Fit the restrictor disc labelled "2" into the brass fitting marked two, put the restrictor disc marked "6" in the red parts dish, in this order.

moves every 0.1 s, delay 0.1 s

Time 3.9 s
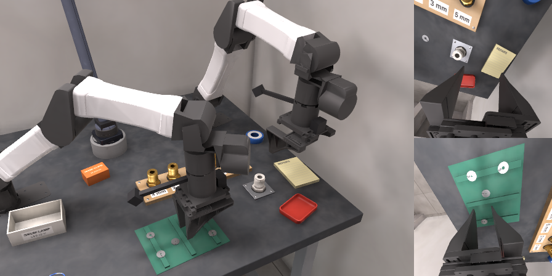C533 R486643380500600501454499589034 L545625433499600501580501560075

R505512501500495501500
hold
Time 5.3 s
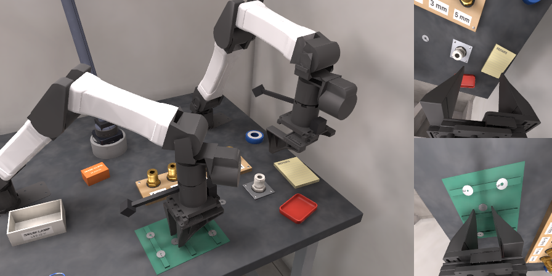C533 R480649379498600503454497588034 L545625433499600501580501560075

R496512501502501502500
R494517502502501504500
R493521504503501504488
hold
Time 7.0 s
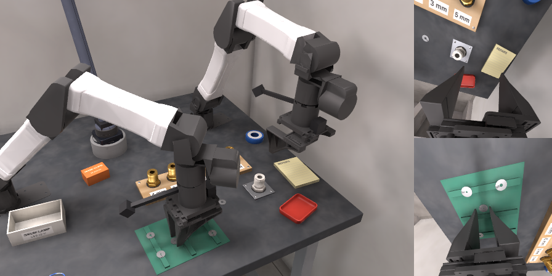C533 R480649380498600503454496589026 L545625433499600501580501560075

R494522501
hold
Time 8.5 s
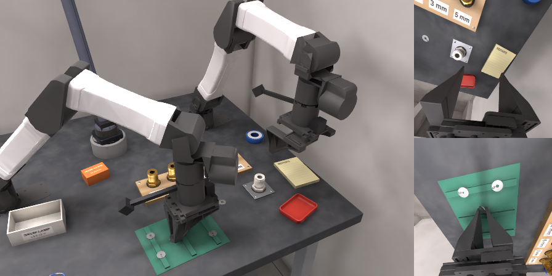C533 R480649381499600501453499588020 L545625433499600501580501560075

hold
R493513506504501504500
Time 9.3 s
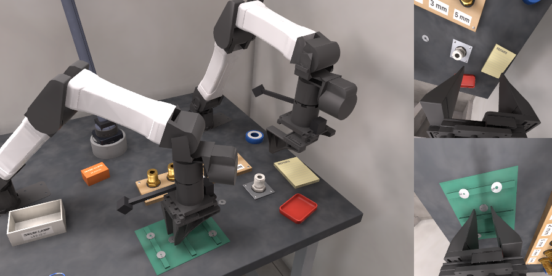C533 R479648380497600502454497589031 L545625433499600501580501560075

R495518501503501503500
R494523502503500505500
R492529503504500506500
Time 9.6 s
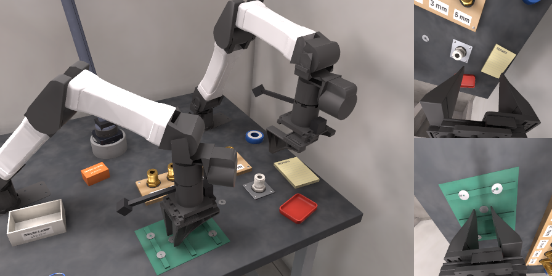C533 R478649380497600502454497589031 L545625433499600501580501560075

R491531504504501506490
hold
R492532502503500506500
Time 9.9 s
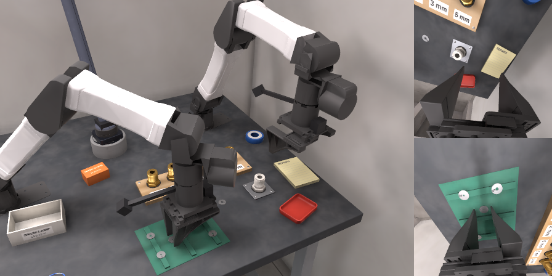C533 R478649381496600503454496589024 L545625433499600501580501560075

hold
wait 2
R492531502503500506492
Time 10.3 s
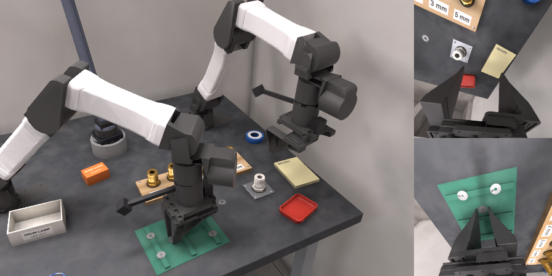C533 R478649381496600503454496589022 L545625433499600501580501560075

hold
hold
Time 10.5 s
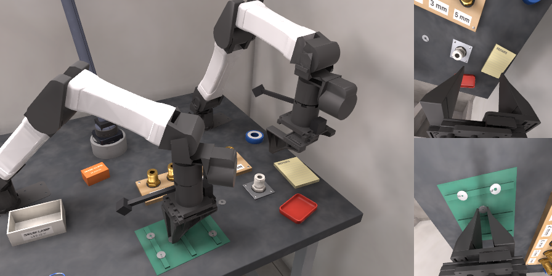C533 R478649381496600503454496589017 L545625433499600501580501560075

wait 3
R492523502506500499500
R492516502509501492500
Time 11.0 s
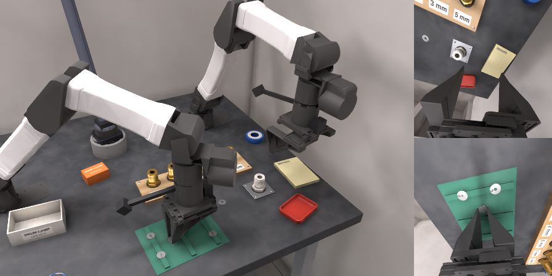C533 R478649381497600503454496589017 L545625433499600501580501560075

R491515502511501487500
R492514502510501487500
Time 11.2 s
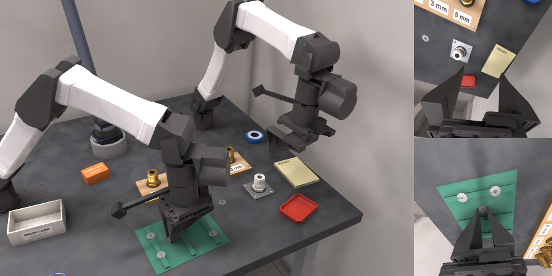C533 R477649381505600508454495589017 L545625433499600501580501560075

R492514502508500491500
R493511502505501496500
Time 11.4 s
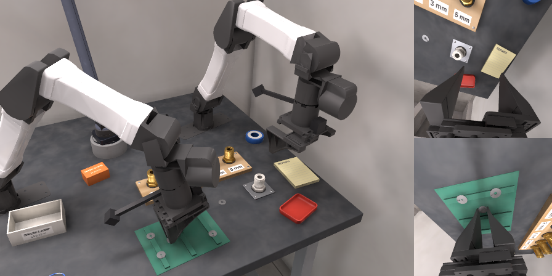C533 R477649381516598513454496589017 L545625433499600501580501560075

R498493503502503498500
R504473503500507497500
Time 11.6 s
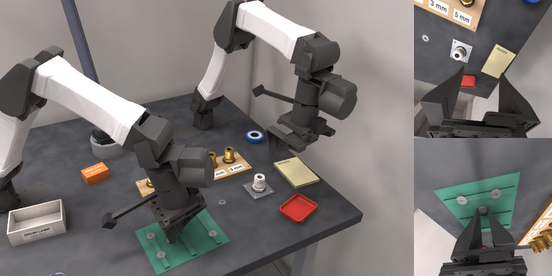C533 R477649381519597514454496589017 L545625433499600501580501560075

R504456502499511497500
R506444503498514497500
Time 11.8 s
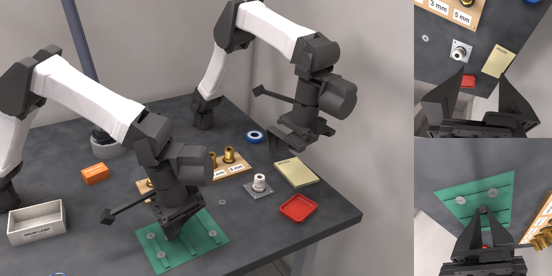C533 R477646382519597514459494591017 L545625433499600501580501560075

R506444513497516498500
R504453527497518499500
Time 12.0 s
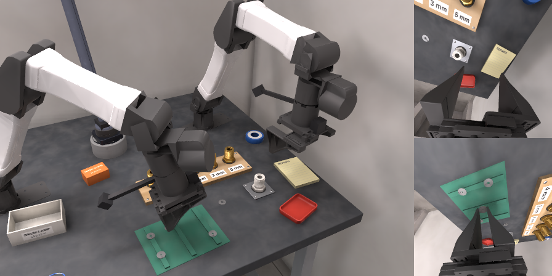C533 R477638382520597511468495595017 L545625433499600501580501560075

R500472541498519501500
R496488548499519502500
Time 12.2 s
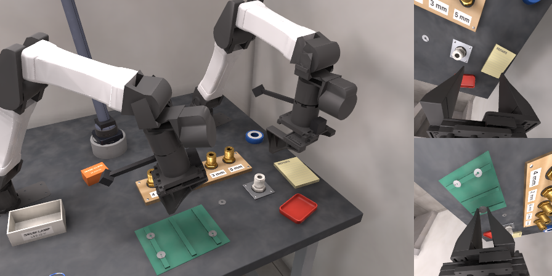C533 R478631387521598507479497598017 L545625433499600501580501560075

R494496550499519503500
R492498550499520504500
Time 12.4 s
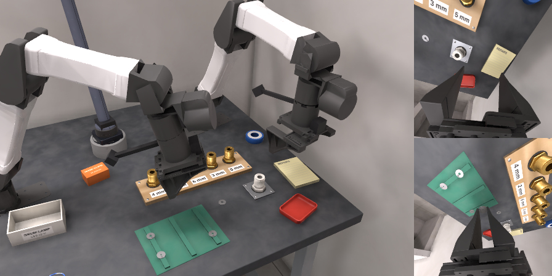C533 R478630397520598505492497600017 L545625433499600501580501560075

R496499549498520504500
R499500548498520504500
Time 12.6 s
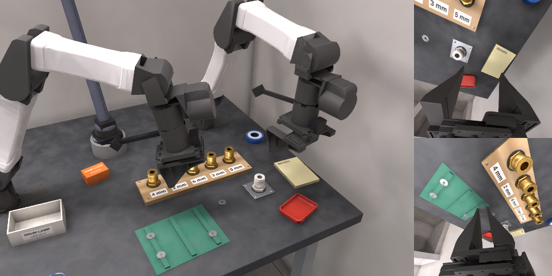C533 R477630406518598502504497600017 L545625433499600501580501560075

R500501545498519504500
R501503540498518503500
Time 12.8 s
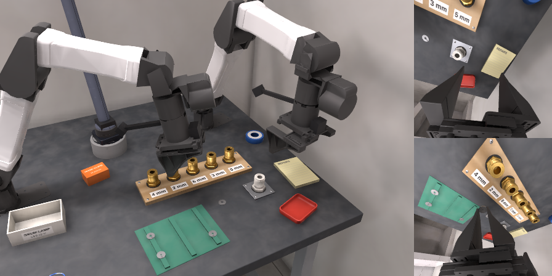C533 R476630415516599499517498598017 L545625433499600501580501560075

R499505534498517504500
R497506528498516504500
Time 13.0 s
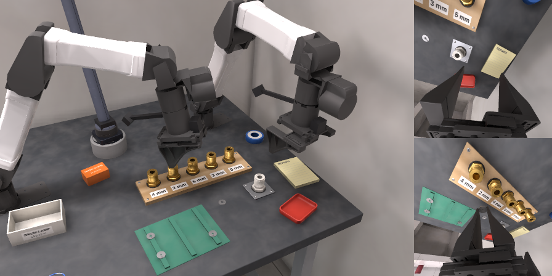C533 R476630422515599496529500596017 L545625433499600501580501560075

R497510520499513504500
R496513512499509503500
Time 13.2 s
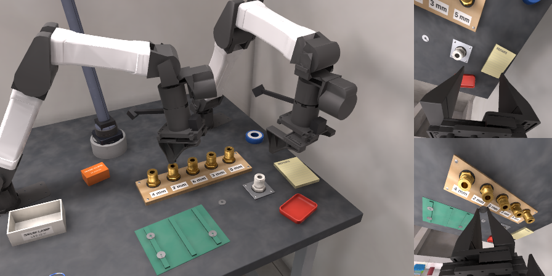C533 R476631426512599494538501592017 L545625433499600501580501560075

R497511505
hold
